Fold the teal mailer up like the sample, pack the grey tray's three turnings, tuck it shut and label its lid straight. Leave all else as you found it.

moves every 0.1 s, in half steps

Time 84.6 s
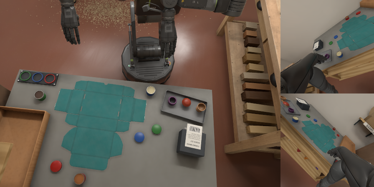C568 R429704418500600500510500400096t515488623i521606624m504606625r487607622l472604602e418659519 L538701398500600500491500600096t515512623i521394624m504394625r487393622l472396602e615658427

R503498500 L501498502
R501492502 L501492502e497502497
R501478504e484506500 L503478503e495508494
R501460504498500501500e474502501 L501460504498500501500e493504492
R503448503497500500500e472492498 L501448504e490496495
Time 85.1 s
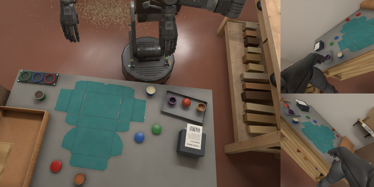C568 R429699419500600499510499400096t515488623i521606624m504606625r487607622l472604602e416660520 L537696398500600500491500600096t515512623i521394624m504394625r487393622l472396602e614659426

R501438502e475476495 L501438504e489486499
R501442502e479468494 L504444502e489482502
R503448500e483464493 L503450500e490478504
R503452500e486464493 L503454497e490478504
R503454497e486464493 L502456499e490480504
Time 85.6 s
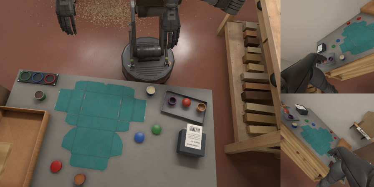C568 R429685419500600499510499400096t515488623i521606624m504606625r487607622l472604602e411652519 L537682399500600499491500600096t515512623i521394624m504394625r487393622l472396602e613654427

R503456497e486464493 L503458497e489482502
R503458497501500502500e488462492 L502460499e489486502
R502464499e489462494 L503466497e489494499
R503480497e493474495 L503482497502500499500e486510496
L503496497e488516495
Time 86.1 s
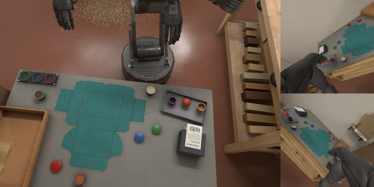C568 R429678418500600499510500400096t515488623i521606624m504606625r487607622l472604602e408643517 L538675398500600500491500600096t515512623i521394624m504394625r487393622l472396602e611652427

R504500499502500499500 Le490516495
hold
hold
hold
hold
R503500497
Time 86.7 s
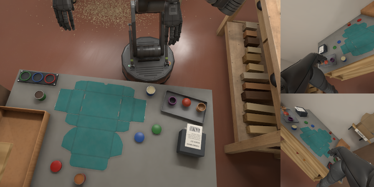C568 R429678418500600500509500400096t515488623i521606624m504606625r487607622l472604602e408643517 L538675398500600500491500600096t515512623i521394624m504394625r487393622l472396602e610654427

R506506492501498502500
R514514483e488518474
R520522472501496504500e480530459
R528530462501496504500e478538445
R536534456500496506500e481544432
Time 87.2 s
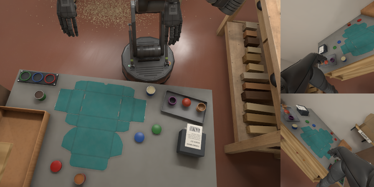C568 R433684412498600501512502401096t515488623i521606624m504606625r487607622l472604602e405648509 L537675398500600500491500600096t515512623i521394624m504394625r487393622l472396602e610654427

R546538446500496506500e480556422
R557536440495496507500e486558408
R564534436494496505500e491566404
R571530435490498504500
R578526434487500501500
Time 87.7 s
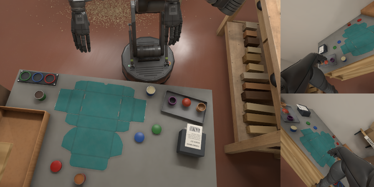C568 R447693397494600496515497401096t515488623i521606624m504606625r487607622l472604602e402664486 L538675398500600500491500600096t515512623i521394624m504394625r487393622l472396602e610654427

R584518438483500499500
R588510442482502497500
R586504449480502496500
R582498457482504492500e535556427
R573494465484504490500e535550437
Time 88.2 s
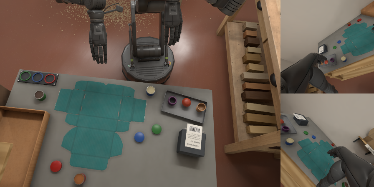C568 R468695382499598482512482402096t515488623i521606624m504606625r487607622l472604602e409679464 L538675398500600500491500600096t515512623i521394624m504394625r487393622l472396602e610654427

R564492473485504492500e533544447
R550492481488502495500e527530461
R536490490490502495500e520520474
R520494496
R508496501
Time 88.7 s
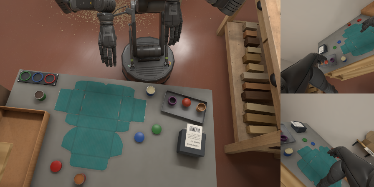C568 R478694378502597474509474404096t515488623i521606624m504606625r487607622l472604602e415686455 L538675398500600500491500600096t515512623i521394624m504394625r487393622l472396602e610654427

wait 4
R504494505
hold
hold
hold
B501500499
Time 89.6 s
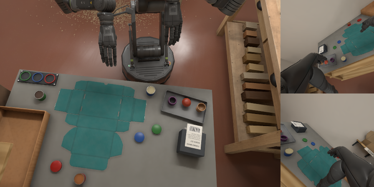C568 R478693378502597474509474404096t515488623i521606624m504606625r487607622l472604602e415686454 L538675398500600500491500600096t515512623i521394624m504394625r487393622l472396602e610654427

B505498492
B513495479
B522491463
B531487450
B537483440
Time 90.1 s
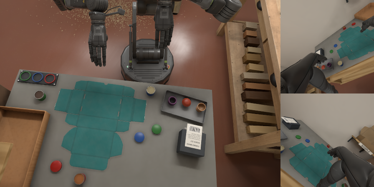C568 R464693377500596474500474404096t515488623i521606624m504606625r487607622l472604602e408686458 L525675391500600500500500600096t515512623i521394624m504394625r487393622l472396602e599654412

B542480431
B544479426
B546479423
B545479424
B542480429
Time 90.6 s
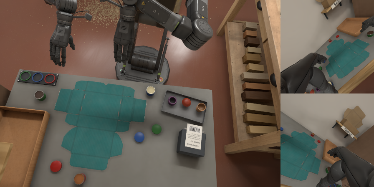C568 R421693377493597475474474407096t515488623i521606624m504606625r487607622l472604602e390686471 L484675374501600500527500596096t515512623i521394624m504394625r487393622l472396602e561654376

B539482435
B534485443
B527488455
B519492469
B510496484
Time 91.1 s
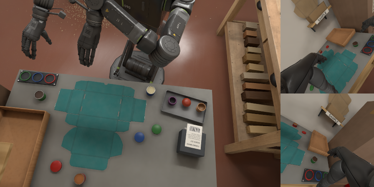C568 R392694385489597477458474413096t515488623i521606624m504606625r487607622l472604602e379686483 L453675370501600500544500590096t515512623i521394624m504394625r487393622l472396602e530654357

hold
hold
hold
hold
hold
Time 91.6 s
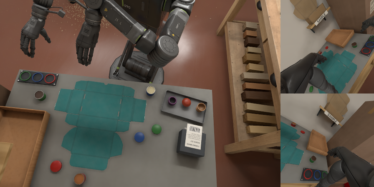C568 R392693386488597477457474414096t515488623i521606624m504606625r487607622l472604602e379686483 L453675371500600500545500589096t515512623i521394624m504394625r487393622l472396602e529654357

hold
hold
hold
hold
hold
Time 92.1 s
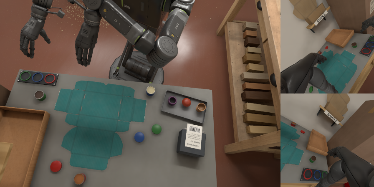C568 R391693386488597477457474414096t515488623i521606624m504606625r487607622l472604602e379686483 L453675370500600500545500589096t515512623i521394624m504394625r487393622l472396602e529654357

hold
Lm500502500
Li498500500m500519499r500511501l500502501
Li496500500m500544485r500542494l502524507
Li495500500m502555462r502563467l506554496
Lm502541456r503551448l507561468
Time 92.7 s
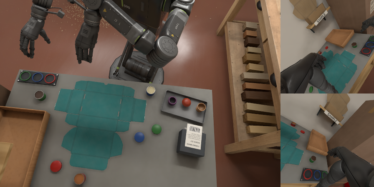C568 R391693385488597477457474414096t515488623i521606624m504606625r487607622l472604602e379686483 L452675370500600500545500589086t515512623i518395624m504427618r487422620l473411608e529654357

Li498500500m502518469l504538454
Ll502511463
Lm500501494l500500484
Lm500500495r500500495l501500494
R506502492t500506501i500494501m500494500r500494500l500496502 L506502492498500501500l500500498e507492499
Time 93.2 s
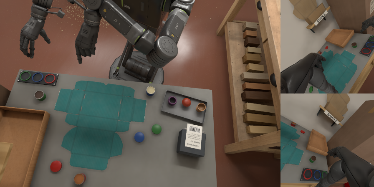C568 R391693386488597477457474414096t515488623i521606624m504606625r487607622l472604602e379686483 L452675370500600500545500589072t515512623i515394624m506456576r490460570l479461561e529654357

R510508475498498501500t500511501i500489501m500488500r500488500l500491504 L513510478494498502500r500499497e526486493
R519518449496494501500t500511501i500488501m500488500r500488500 L523522456488494505500e550474488
R528528425494490502500t500512500i500488500m500488500r500488500 L532534433483492504500e568468486
R533536410491490502500t500512500i500489500m500488500r500488500l501494503 L538540419480492507500e570478486
R533536404490490504500t500512500i500489500m500488500r500488500l501490503 L540542415480492507500e565504483
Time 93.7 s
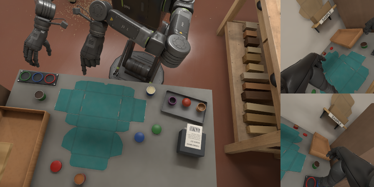C568 R396699372489596473462471412069t515505624i521588626m504589625r488589622l472595607e381693472 L457682358498599489541511591072t515512623i515394624m506456574r490460567l479461560e541649354

R535538403490488504500t500513500i500489500m500488500r500488500l501485502e514524458 L540544415478490508500e559522486
R535542403491488502500t500511500i500489500m500488500r500488500l500486501e532538430 L540548415477490507500
R532536403490490504500t500510500i500494500m500493500r500495500l500489500e536540429 L540544418477492507500
R535542403491490502500t500502500i500494500m500495500r500495500l500495500 L540548418477492507500
R534536402490490504500t500502500m500497500r500497500l500496500 L541544416477490507500
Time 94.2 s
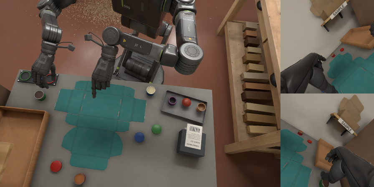C568 R404709347490593465471463412039t515520624i521574626m504574625r488575622l473575609e389701454 L467693335493595470532530590072t515512623i515394624m506456574r490460567l479461560e555656351

R533536404490490504500t500500499i500498500m500499500 L540544418477490507500
R533538404490490504500t501509498i500495499m500497499l500499500 L540546418477490507500
R533538404490488504500t500502500i500499500m500499500 L540548418478490508500
R532540403490488504500t500504500i500497500m500498500 L540548418478490508500
R532540403490488504500t499498501i500502500m500501500 L541548419477490507500
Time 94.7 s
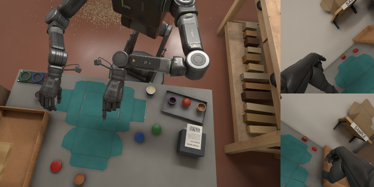C568 R411718324491590458480457412031t516524624i521570625m504571625r488572622l473574609e401706438 L475704315491588454523547585072t515512623i515394624m506456574r490460567l479461560e565667350

R530538407490490501500 L538548422477492507500
R530538410490490501500m500501500 L538548422475492508500e520536504
R525546425491492502500t500499500 L536548423475490508500e511534504
R516554446 L535548424477490507500
R511560470496498501500 L528556435481492506500
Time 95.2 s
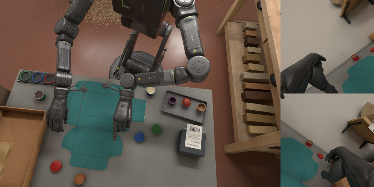C568 R419731301493587452488451414034t515523624i521571625m504572625r488572622l473574609e415705424 L486718292490575435513566574072t515512623i515394624m506456574r490460567l479461560e570676351

R504554486 L519558452486496505500
R502540496 L506558473491498502500
R498522501 L498556489e477530504
L496544498e479520503
L497526500
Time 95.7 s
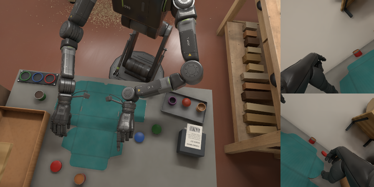C568 R420740298493587450489450414034t515523624i521571625m504572625r488572622l473574609e420707422 L488732285490571430510571570072t515512623i515394624m506456574r490460567l479461560e566685352

hold
R500498503 L498500501
hold
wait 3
L500496503
R497498503 L500494506
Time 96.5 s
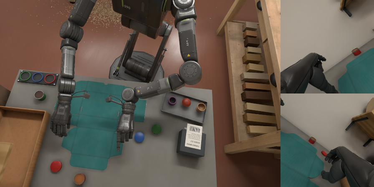C568 R420740299493587450489450414034t515523624i521571625m504572625r488572622l473574609e420707422 L488733284491571430510571570072t515512623i515394624m506456574r490460567l479461560e566686353

hold
L500494503
hold
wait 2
R500504506 L498506504
R499514508 L497514505
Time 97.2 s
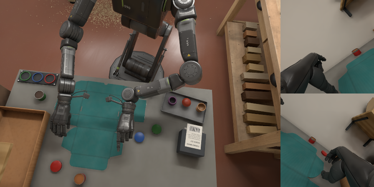C568 R420741299493587450489450414034t515523624i521571625m504572625r488572622l473574609e420707422 L488733285491571430510571570072t515512623i515394624m506456574r490460567l479461560e566686353

R502524509 L494524508
R507526508 L492526509
R514520509 L488522513
R517510514500502500500 L480510517500502500500
R514502528500504500500 L474502525500508500500e486500499
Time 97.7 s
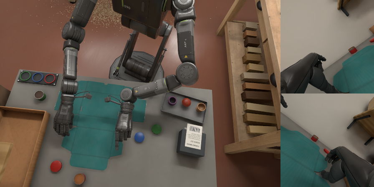C568 R422746300493587450488450414033t515524624i521571625m504572625r488572622l473574609e421711424 L485739287490571430510571570071t515512623i515394624m506456574r490460567l479461560e563689353

R506502540500508500500e486532533 L472498529500512500500
R495500552500512500500t500497501 L472498532500514500500
R489500560500516500500t500496501 L475498532500516500500
R486500566500518500500t500495501 L476498534500516500500
R486500566500516500500 L479498531500516500500t501502499
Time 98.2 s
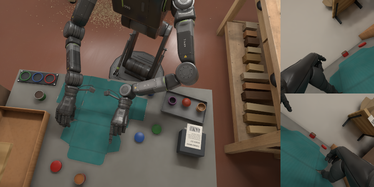C568 R421746313488586451479450416032t516525624i521571625m504572625r488572622l473574609e418721435 L478739294482571432518571568071t515511623i515394624m506456574r490460567l479461560e563689353

R487500564500516500500t499495501 L475498532500516500500
R484502564500516500500t499495501 L475498532500516500500e499496498
R486502563500516500500 L475498535500514500500e496496498
R486502566503516500500t499495500 L475498535500514500500t500503500e496496498
R487502564503514500500t499494500 L475498532500514500500e497500500
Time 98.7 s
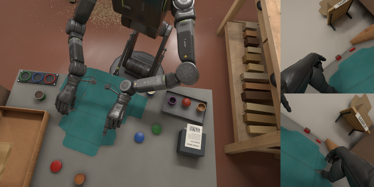C568 R417746328482586453468450420033t516524625i521571625m504572625r488572622l473574609e416728447 L472739302474571435527570566071t515512623i515394624m506456574r490460567l479461560e563688353

R488500559501512502500 L478496530498512501500e497500500
R491494542500510500500t498494500 L487492519498508501500
R495486528 L495484507500504500500t501498501i500502501
R503474521500500500500 L504472489506504495500t500492502i499508502
R515464524500496500500t500501500 L508468479515508490500t500488502i500512502
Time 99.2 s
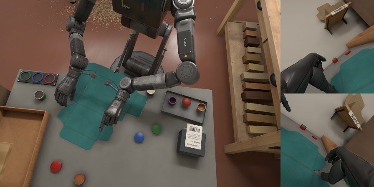C568 R416744338479587455463450422039t514518624i521571625m504572625r488572622l473574609e415731454 L469737306470572438532569564068t515510624i515398625m506456574r490460567l479461560e563686352

R541468541498490501500t501504500 L514482467527518479500t500489501i500511501
R564482558498486501500e490506540 L518504460537524470500t500490499i500505499e516426491
R572496564500484500500 L517514459540526467500t500491494e498418491
R568498560500484500500 L512514463540526470500t500489487i500505491e469408492
R556502552500486500500t500501500 L509516468536522474500t500489484i500509486e452412497
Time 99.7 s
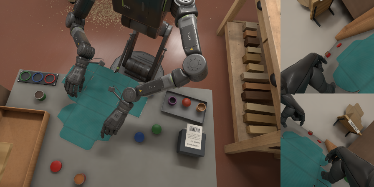C568 R430740350483586452472449419035t515521624i521571625m504572625r488572622l473574609e413733463 L472739297480592467558539572042t516492619i515412625m506456574r490460567l479461560e565669350

R540500537500490500500 L507506475525514483500t501490487i501510483
R525498523500494500500 L504502486515508490500t500495493i501509489
R520498517500496500500 L503504495512506492500t500497498i500503495
R517498517500496500500 L503504492511506491500t500498499i500499500
R517500517500496500500 L505504490511506491500t500496499i500501499m500500499r500500499l500500499e451464508
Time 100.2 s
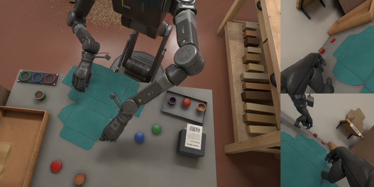C568 R437740357486586451477449417035t515522624i521571625m504572625r488572622l473574609e413734468 L474741293488598483568521571027t516482607i516424608m506456574r490460567l479461560e554656351

R517498517499496498500 L506502492511506491500t500499500i500502500m501500500l501500500e460472509
R517498517499496498500 L505500490509506492500t500499500i500504499m501500500e464482507
R517496517498496501500 L502498487508504493500t500501500i500501500m500500501e477498504
R519500518500496500500 L501502489508504493500e484512500
R533500532500492500500 L501506489513508491500e506546492
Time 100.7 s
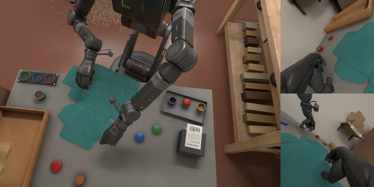C568 R441740361488586450479448417035t515522624i521571625m504572625r488572622l473574609e413735471 L475741290494599490572511569024t516480606i516426608m506456574r490460566l479461560e547653352

R560500554498486501500 L501506486516512488500e515572490
R582502572498482501500 L508508488516510488500e512570492
R586498577498480501500 Le503536497
R581500575499482498500 L503498500502502499500
R573500569499482498500
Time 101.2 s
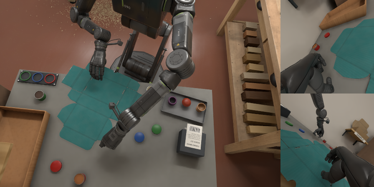C568 R459740377494585448492447415035t515522624i521571625m504572625r488572622l473574609e416738481 L476743288500600500576500565024t516481606i516426608m506456575r490460566l479461560e549665351

R558500551500486500500
R533500529
R515500514500496500500
R505500506
hold
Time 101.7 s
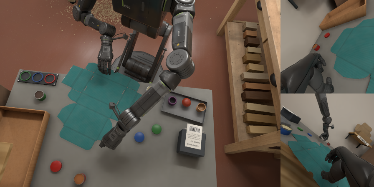C568 R468741384498585447498447415035t515522624i521571625m504572625r488572622l473574609e419739486 L476743288500600500576500565024t516481606i516426608m506456575r490460566l479461560e549665351

hold
hold
hold
R500498500
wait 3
R491504505 L504504502
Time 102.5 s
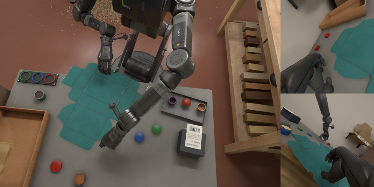C568 R467741384498585447498447415035t515522624i521571625m504572625r488572622l473574609e419739485 L476743288500600500576500565024t516481606i516426608m506456575r490460566l479461560e549665351

R482510507500498500500 L508510501500498500500
R481520509 L510520499
R484524506500498500500 L506526500500498500500
R493526504e489494515 L504532502
R496520501 L501526504
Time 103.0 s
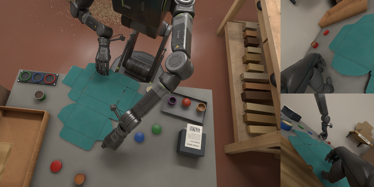C568 R464746385499585447499447415034t515523624i521571625m504572625r488572622l473574609e415736490 L477749288500600500575500566024t516481606i516426608m506456575r490460566l479461560e549668351

R500516500 L499518508e503516500
R500510500 L496510517e507506499
L493502525e511498498
L492498531e511492498
R501490502 L491496529e510490499
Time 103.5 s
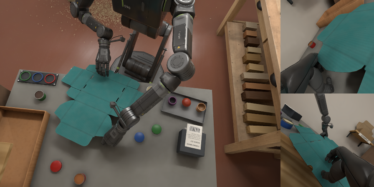C568 R464748385499585448499448415034t515523624i521571625m504572625r488572622l473574609e415736490 L476751293500600500575500566024t516481606i516426608m506456575r490460566l479461560e550669351

R500480500t499498500 L493498525e508492501
R497472497497502500500 L496500514
R494470490494504500500 L500496506
R481476472489512502500t501500500 L500496503
R468482451484518503500
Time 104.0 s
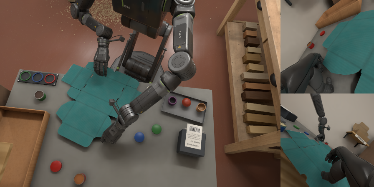C568 R461742380496582443495443418035t515521624i521571625m504572625r488572622l473574609e416737488 L475751295500600500575500566025t516481606i516426608m506456575r490460566l479461560e551668350

R458492436479524503500
R454496432477526504500t500501500e541524474
R463508445480522504500e540520481
R473516460484518503500e534516487
R486524481e524510500
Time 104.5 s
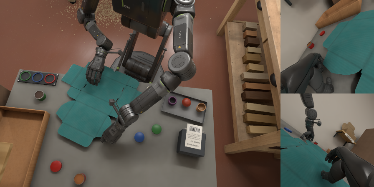C568 R451743366483572433482431430034t515522624i521571625m504572625r488572622l473574609e425742483 L475751295500600500575500566025t516481606i516426608m506456575r490460566l479461560e551668350

R493528492e515506505
R499528498e509504508
R500526500e508504506
R499522498t499491502e505502503
R499520498t499487503e503502503
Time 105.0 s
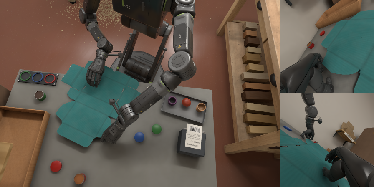C568 R451747366483572432482430431023t515533622i521571625m504572625r488572622l473574609e427743484 L475751295500600500575500566025t516481606i516425608m506456575r490460566l479461560e551668350

Rt499484503
Rt499481503
Rt500478504
Rt500476504
Rt500474503
Rt499472503
Rt499470503
Rt499468502 L499500496i500501499
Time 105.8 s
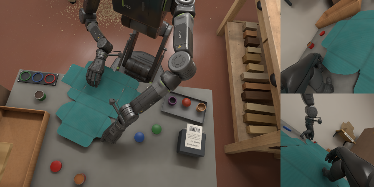C568 R451746365483571432482430431025t515532623i521571625m504572625r488572622l473574609e427743484 L475751295500600500575500566025t516481606i516425608m506456575r490460566l479461560e551668350

Rt499467502
Rt500465502
Rt500464501
Rt500462501
Rt499461500
Rt499461500 L496494501502496499500i500500501
Rt499461499 L493486504503492497500
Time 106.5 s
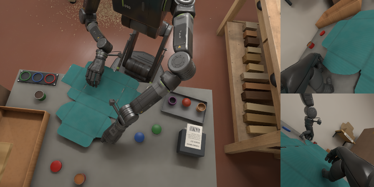C568 R451746365482571432482429432029t515528623i521571625m504572625r488572622l473574609e427743484 L475751295500600500575500566024t516481606i516426607m506456575r490460566l479461560e551669350

R500526503t500461499 L489468509505486496500e496478501
Rt500461499 L488448516505480493500e496464501
Rt500463499 L490430525506474495500e504452502
Rt500465499 L496420532505474496500e517442504
Rt501466499 L504414541503474497500e525438505
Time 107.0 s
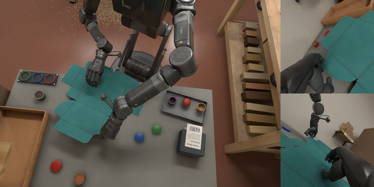C568 R451745365482571432482429431030t516526623i521571625m504572625r488572622l473574609e427743483 L473741299503600505564494577025t516481606i516425608m506456575r490460566l479461560e551659351

Rt501467500e502502506 L509412550502476499500i500501499e529430509
R501528504503500500500t501469500 L514418559500478500500e529428512
Rt501470500 L521426567498480501500
Rt501471500 L525438574496484501500i500501498
Rt501471501 L529446578496486501500
